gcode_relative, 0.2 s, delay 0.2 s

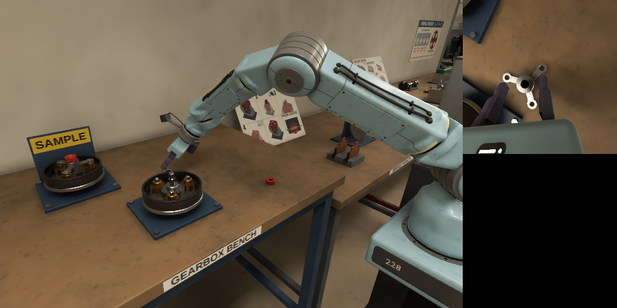R 380 -660 54, 39 -47 -79, -77 -64 0, 54. Base. Camera 741 65 431, -58 -70 -42, -77 64 1

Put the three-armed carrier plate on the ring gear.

G91 G1 X6.9 Y5.2 Z-7.3 A0.0 B0.0 C0.3 S53.8
